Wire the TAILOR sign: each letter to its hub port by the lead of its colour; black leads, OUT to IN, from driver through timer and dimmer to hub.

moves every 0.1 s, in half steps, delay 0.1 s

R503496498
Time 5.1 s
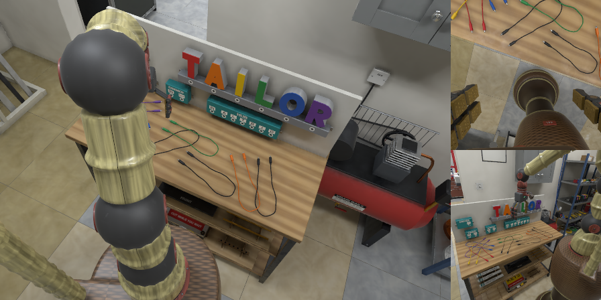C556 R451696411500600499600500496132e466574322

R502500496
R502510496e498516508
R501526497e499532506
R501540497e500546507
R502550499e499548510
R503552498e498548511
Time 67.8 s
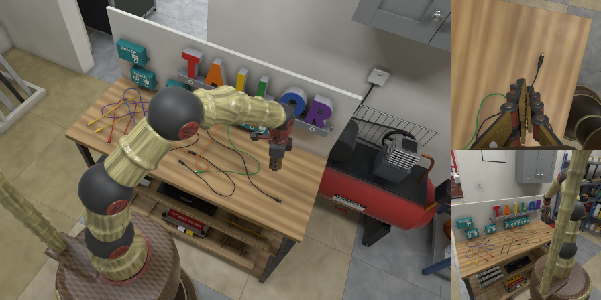C556 R565748400514599497482500402000e482624351

hold
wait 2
R501518491500506500522
R508542481500514500500
R515572469502524501500
R520584465502528501540
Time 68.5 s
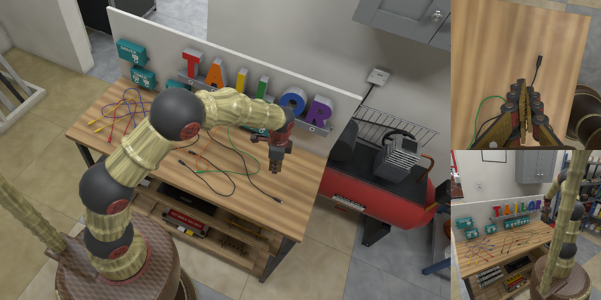C556 R565752399514599496477499403000e484626352

R518592461502530501540
R517584465500528500540
R512570472501522498538
R508552481501514498500
R501526491
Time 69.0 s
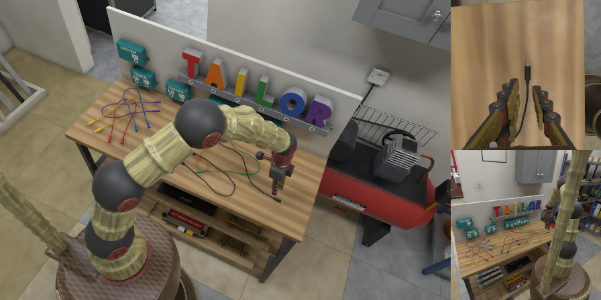C556 R571774391511599494455500411025e495635354

R498506496
hold
hold
hold
R500514497500500500476
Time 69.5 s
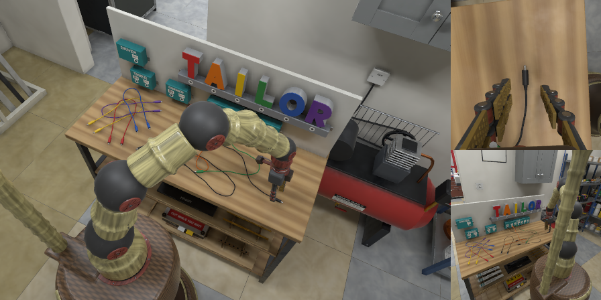C556 R571778390512599494453500412046e497637354

R500532497500502500500
R500542497
R500534500
R498522499
R496512499
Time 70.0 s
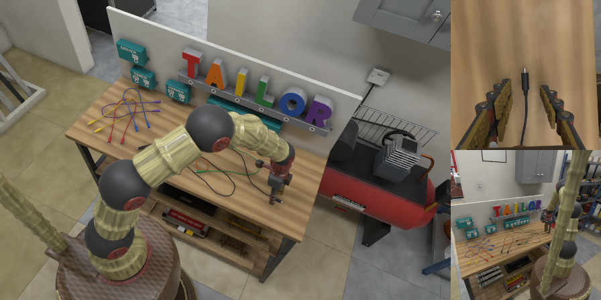C556 R572785389511599494452500412041e500641356

hold
hold
hold
R496502495497500500478
hold
hold
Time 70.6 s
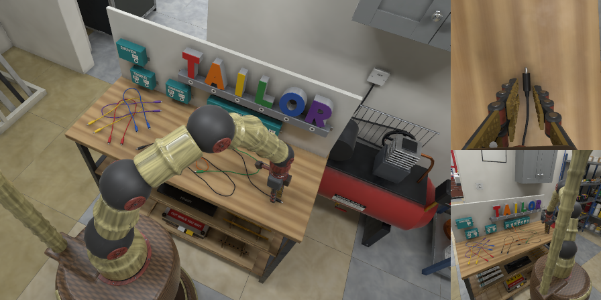C556 R572787390512599494452501412022e501642357

hold
hold
R493502495
hold
hold
